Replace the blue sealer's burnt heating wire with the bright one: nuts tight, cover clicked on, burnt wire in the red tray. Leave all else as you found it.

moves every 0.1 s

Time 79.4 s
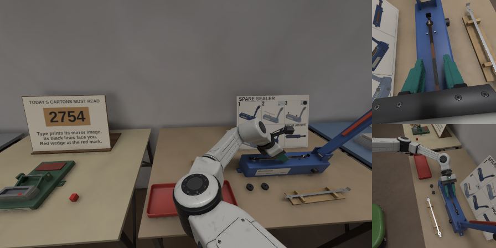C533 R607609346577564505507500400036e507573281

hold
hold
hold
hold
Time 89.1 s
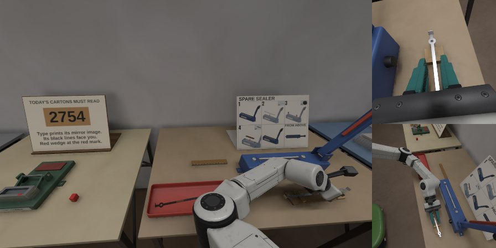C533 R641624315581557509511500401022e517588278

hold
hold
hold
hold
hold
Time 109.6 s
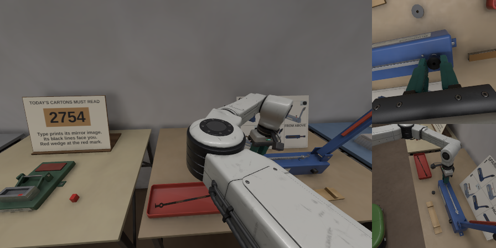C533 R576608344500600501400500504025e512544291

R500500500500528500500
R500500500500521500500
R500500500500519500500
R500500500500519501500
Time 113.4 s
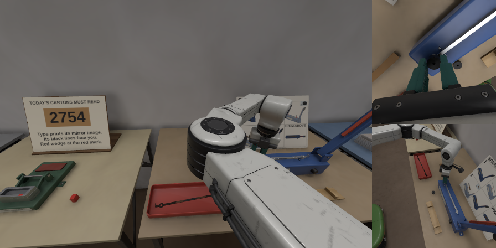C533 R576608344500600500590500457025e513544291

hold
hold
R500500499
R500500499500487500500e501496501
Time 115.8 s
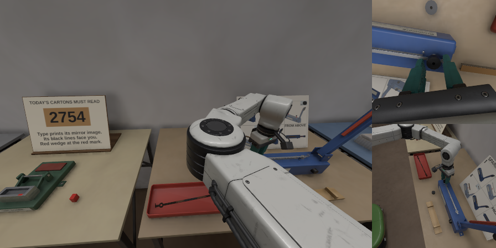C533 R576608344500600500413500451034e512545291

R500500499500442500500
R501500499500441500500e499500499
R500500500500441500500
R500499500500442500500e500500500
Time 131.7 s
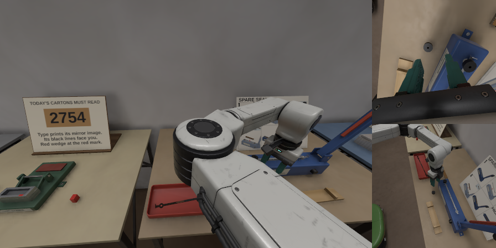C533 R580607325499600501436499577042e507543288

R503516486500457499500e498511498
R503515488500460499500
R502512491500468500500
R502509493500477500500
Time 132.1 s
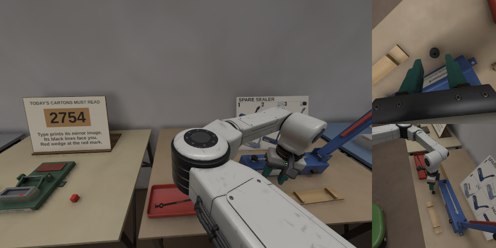C533 R581613320500600500405500531042e506548287

R501504496500488500500
hold
hold
R500501501
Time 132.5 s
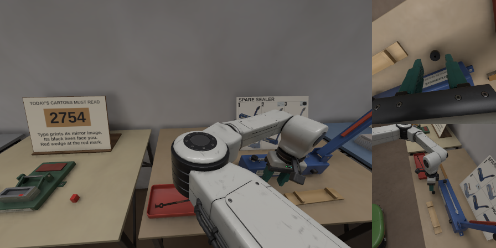C533 R581614319500600500402500520042e506549287

R501508503
R501517506
R501525508e505512501
R502529508e506514501
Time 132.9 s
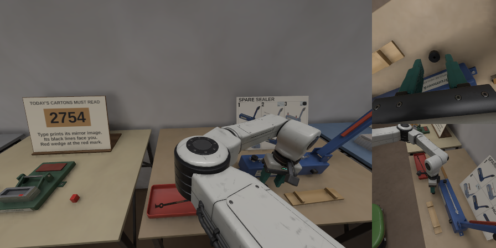C533 R582621321500600500402500520042e507553287

R502527505e505514500
R500520502e502511499
R500511500e500506499
Re499502499
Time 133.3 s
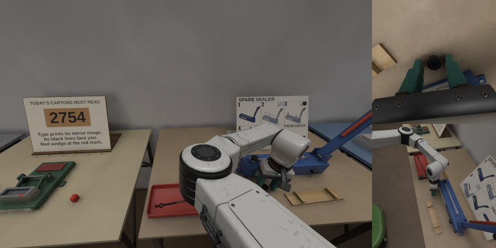C533 R582630322500600500402500521042e509557287

hold
hold
R500500500500500500460
R500499500500500500460
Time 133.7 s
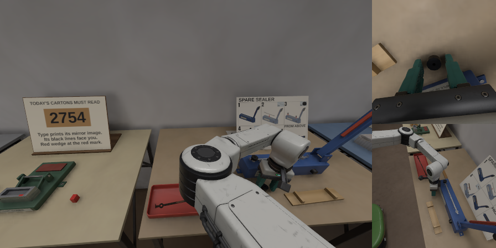C533 R582630322500600500402500521042e509558287

R500499500500500500460
hold
R500500499500500500465
hold
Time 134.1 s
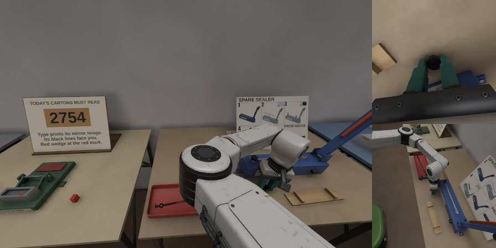C533 R582630322500600500402500521026e509558287

R500498500500499500500
R500489500500496500500
R500478500500492500500
R500465500500481500500e497482502
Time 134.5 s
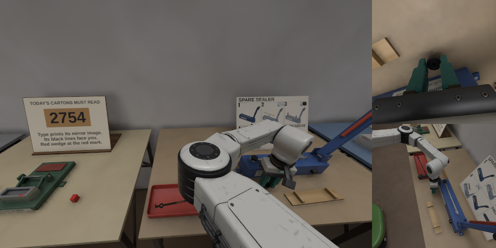C533 R582624322500600500401500511026e508556287

R501457500499470500500e498477503
R506454503499462500500
R513459507500459500500
R526472513500459500500
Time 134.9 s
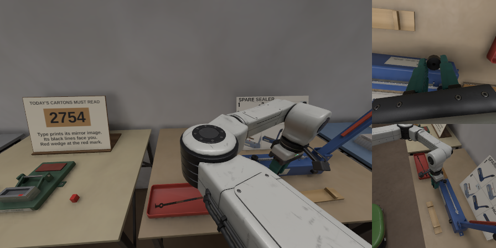C533 R586606325500600500410500457026e510547290

R538486518500460500500e537494517
R544496521500461500500e545496518
R545499522501462500500e548498516
R545501522501463500500e548499513
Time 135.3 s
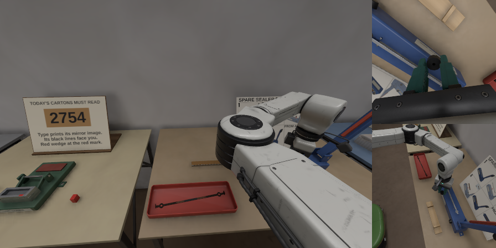C533 R604604333500600499448499415026e528546297

R545500522501463500500e549499510
R545500522501463500500e551500507
R545500522501464500500e553499504
R543501521501465500500e554500501
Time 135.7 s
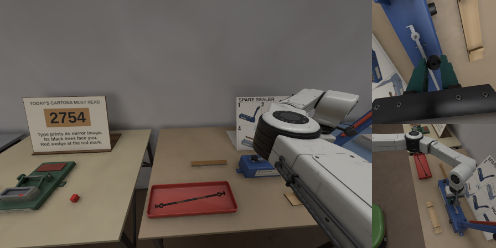C533 R623604343500600499499499400026e550545300

R538501520501468500500e551499498
R526507514501478500500e534501496
R513511507501489500500
R504508503501496499500
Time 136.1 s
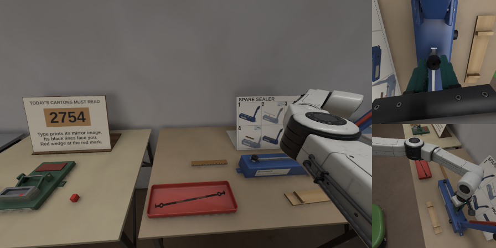C533 R633606347500600500526500404026e566545299

R502503501
hold
hold
R499501500500523500500
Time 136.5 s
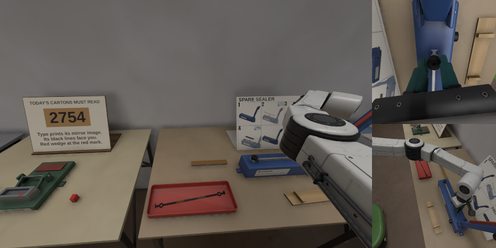C533 R633607348501600500523500403026e566546299

R499503499500547501500
R499504500500557501500e501501499
R500504500500557500500e501499500
R500503500500557500500e500499500
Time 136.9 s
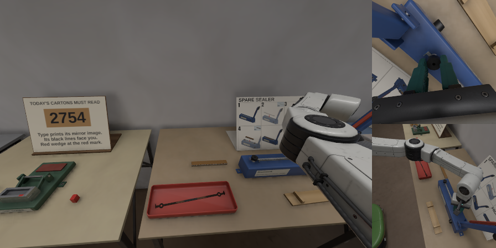C533 R633609348500600500445500417026e566546299

R500503500500557500500
R500501500500557500500
R500501500500557500500
R500501500500558500500e502498501
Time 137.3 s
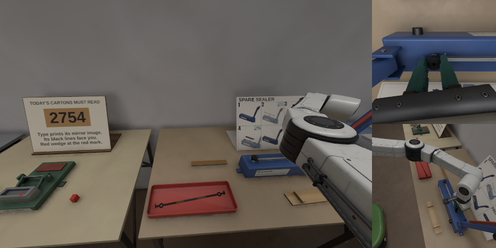C533 R633609348500600500401500486026e566547299

R500501500500558500500
R500501500500558500500
R500501500500557500500
R500501500500557500500e500498500
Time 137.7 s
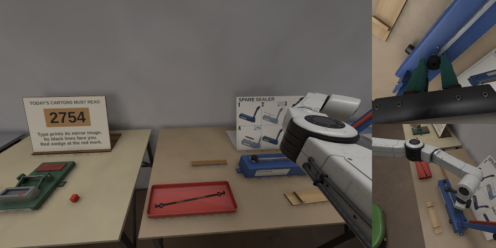C533 R633609348500600500424500565026e567547299

R500501500500557500500
R500501500500558500500
R500501500500558500500
R500501500500557500500e500498500
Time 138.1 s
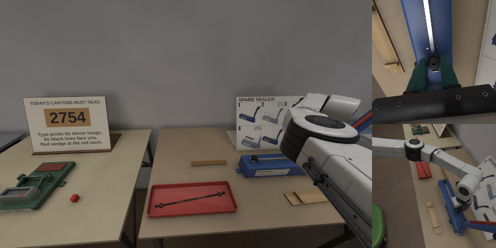C533 R633609348500600500498500600026e567547299

R500501500500557500500
R500501500500558500500
R500501500500558500500
R500501500500557500500e500498500
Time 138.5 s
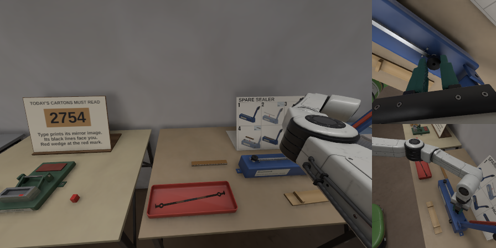C533 R633609347500600500574500568026e567547299

R500501500500557500500
R500501500500558500500
R500501500500558500500
R500501500500558500500e498498499
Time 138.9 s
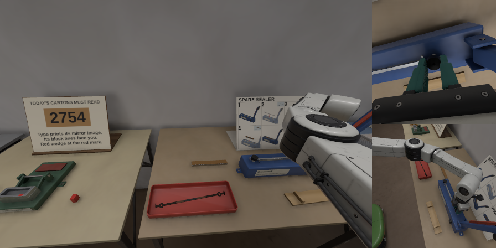C533 R633609347500600500599500490026e567546299

R500501500500554500500
R500501500500534500500
hold
R500500500500502500500
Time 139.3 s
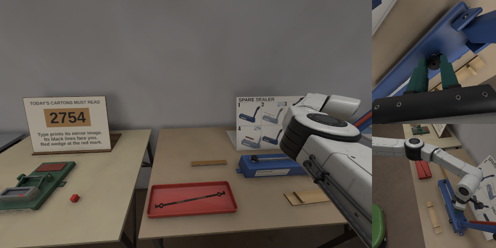C533 R633610347500600500587500451026e566546299

hold
hold
R500501500500500500510
R500501500500500500509
hold
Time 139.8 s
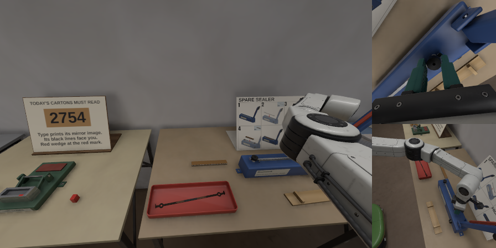C533 R633610347500600500587500450034e566546299

hold
R501499500500496500500
R500498500500476500500
R500497500500454500500
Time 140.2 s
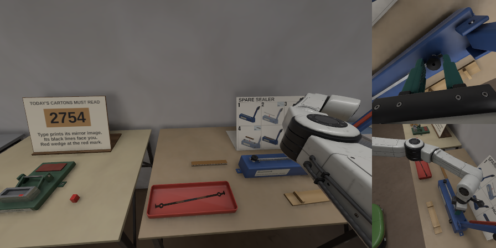C533 R633609347500600500596500472035e567546299

R500497500500443500500e499497500
R500498500500442500500
R500498500500442500500
R500499500500441500500
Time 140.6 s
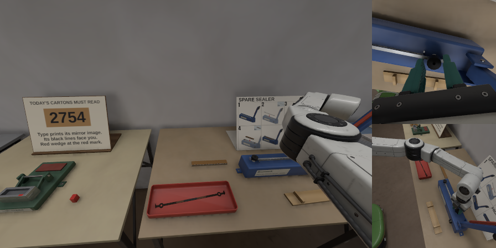C533 R633608348500600500584500554035e566546299

R500500500500441500500e499498500
R500500500500442501500
R500499500500442501500
R501500499500442500500
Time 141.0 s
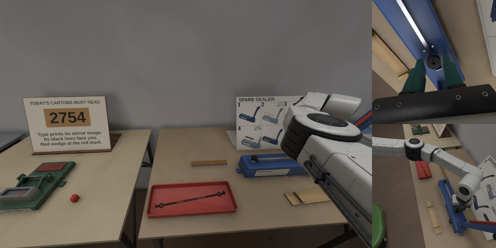C533 R633609348500600500514500599035e567546299

R499500500500441500500e498498500
R500500500500441500500
R500499500500441500500
R500500499500442500500
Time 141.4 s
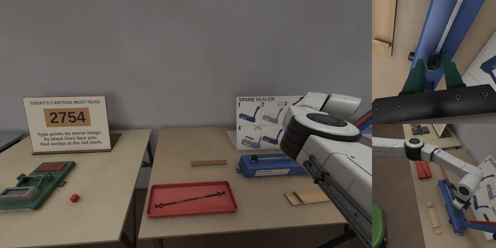C533 R633609348500600500433500575035e566546299

R499499500500442500500
R500499500500442500500e500498500
R500500500500441500500
R501499499500441500500
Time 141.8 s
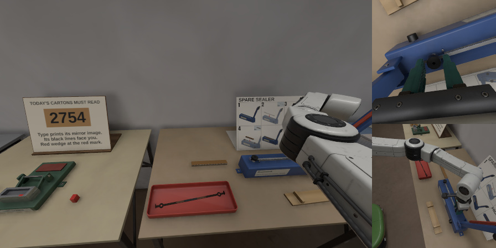C533 R633609348500600500400500498035e566546299

R500500499500442500500e502500501
R500499500500442500500
R500499500500441500500
R500500500500441500500e501501500
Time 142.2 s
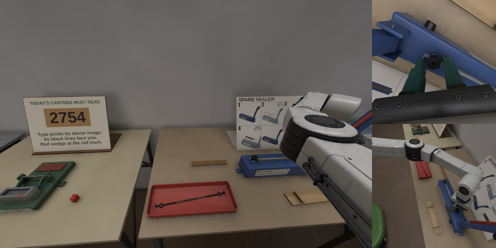C533 R633608348500600500436500423035e567547299

R500500500500442500500
R500500500500442500500
R500500500500441500500e500499500
R500500500500445500500
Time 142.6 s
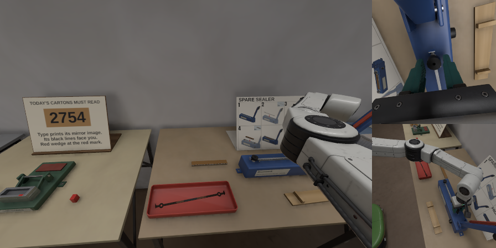C533 R633609348500600500516500401035e567547299

R500499500500465500500
hold
hold
hold
R499500500500500500465
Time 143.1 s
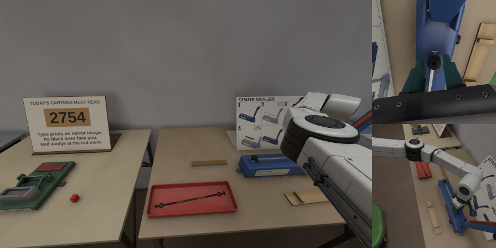C533 R633609348500600500536500407035e567547299

hold
R500500500
hold
hold
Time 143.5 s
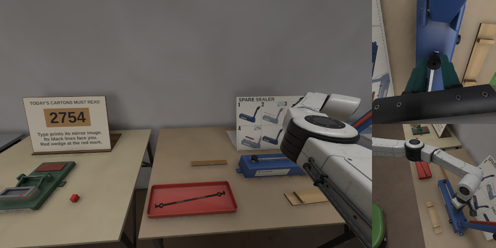C533 R633609348500600499536499407027e567547299

hold
R500500500
hold
R500500500501513500500
R500500500501536500500
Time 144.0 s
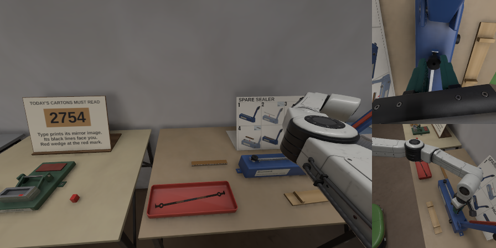C533 R633609348500600500530500405026e567547299

R500500500500552500500e498498499
R500500500500557500500
R500500500500558500500
R500500500500559500500e499499499
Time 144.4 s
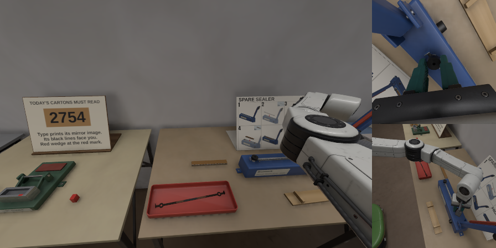C533 R633609348500600499452500412026e567547299

R500500500500559500500
R500500500500559500500
R500500500500550500500e500499500
R500500500500534499500
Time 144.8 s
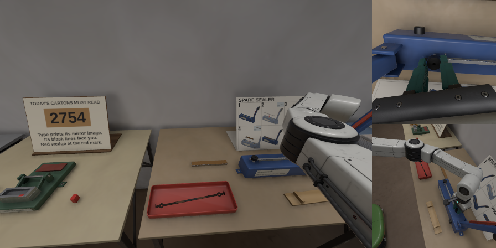C533 R633609347500600500403500475026e567547299

R500500500500523499500
R500500500500520500500
R500500500500520500500
R500500500500519500500
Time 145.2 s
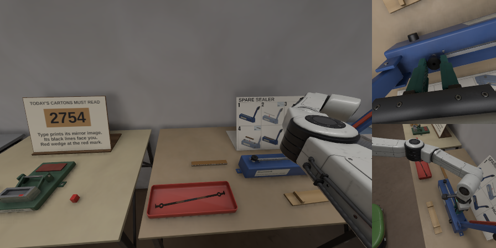C533 R633609347500600499400500508026e567547299

R500500500500519500500
R500500500500519500500
R500500500500519500500e500498500
R500500500500519499500
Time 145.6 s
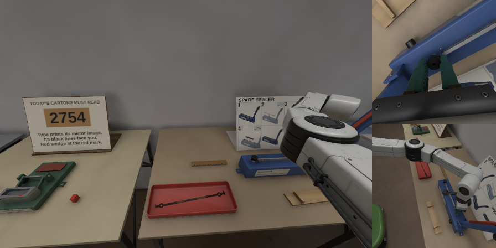C533 R633609347500600500406500535026e567547299

R500500500500519499500
R500500500500519500500
R500500500500520500500
R500500500500520500500
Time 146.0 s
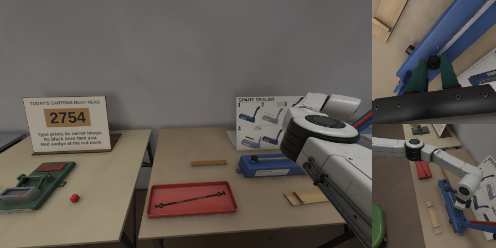C533 R633609348500600500420500560026e567547299

R500500500500519500500
R500500500500519499500e499496501
R500500500500519499500
R500500500500519500500
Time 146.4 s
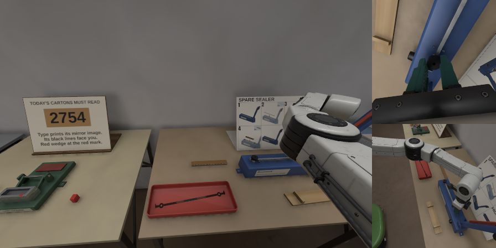C533 R633609348500600500441500581026e566546299

R500500500500528500500
R500500500500543500500
R500500500500554500500
R500500500500558500500e500498500
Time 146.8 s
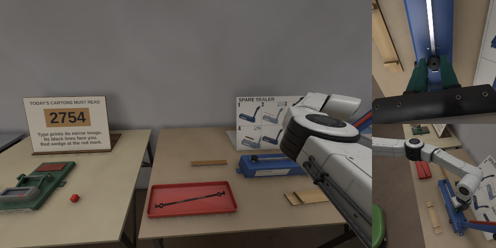C533 R633609348500600500495500600026e567546299

R500500500500558500500
R500500500500558500500
R500500500500559500500
R500500500500559500500e499497500
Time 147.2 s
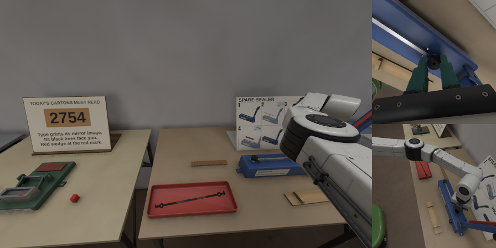C533 R633609348500600500572500569026e567547299

R500499500500558500500
R500499500500558500500
R500499500500559500500
R500499500500559500500e500500500
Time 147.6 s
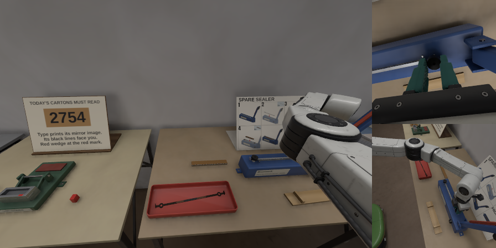C533 R633609348500600500600500491026e566546299

R500499499500546500500
R500499499500523500500
hold
hold
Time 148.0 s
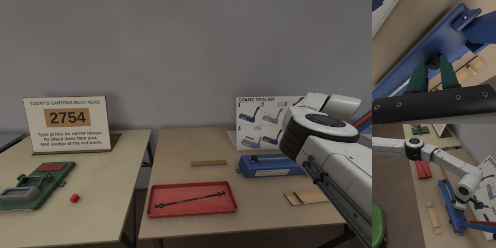C533 R633609348500600500587500451026e566546299

R500499500499500500510
R500499500499500500509
hold
hold
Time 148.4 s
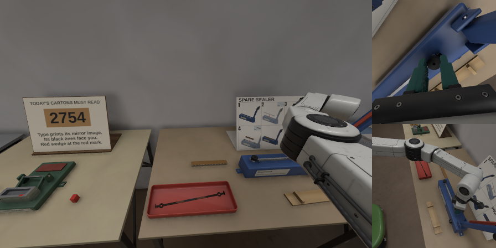C533 R633609348500600500587500451026e567546299

hold
hold
R500500499500496500500
R500500499500476500500e498497500
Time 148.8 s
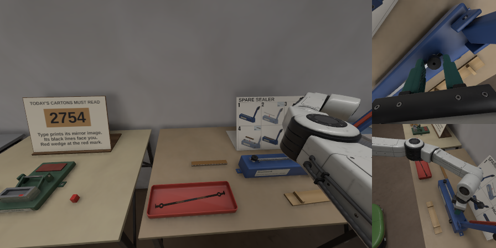C533 R633609348500600500588500453035e567546299

R500500500500454500500
R500499500500444500500
R500500499500442500500
R500500499500442500500e499499500
